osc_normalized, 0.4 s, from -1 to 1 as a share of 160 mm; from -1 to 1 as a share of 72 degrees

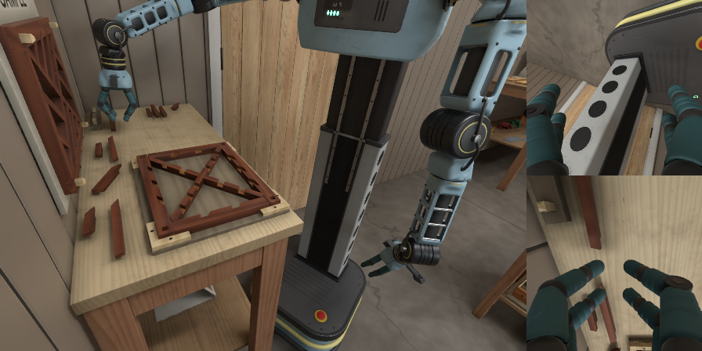R 402 -565 937, 10 -4 -99, -85 52 -10, 20, tips 19 -18 131, 19 18 131, -19 18 131, -19 -18 131. L 26 232 562, -51 -32 -80, 84 -37 -39, 112, tips 19 66 131, 19 -66 131, -19 -66 131, -19 66 131. Base. Camera 760 237 1220, -70 -49 -52, -60 80 6

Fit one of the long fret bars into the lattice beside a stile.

[-0.064, -0.430, -0.089, -0.016, -0.014, 0.062, 0.65, 0.000, 0.000, 0.000, 0.000, 0.000, 0.000, 0.000, 0.000, 0.000, 0.000, 0.000, 0.000, 0.000, 0.000, 0.000, 0.000, 0.000, 0.000, -1.00, 0.000, 0.000, 0.000, 0.000, 0.000, 0.000, 0.000, 0.000, 0.000, 0.000, 0.000, 0.000, 0.000, 0.000, 0.000]
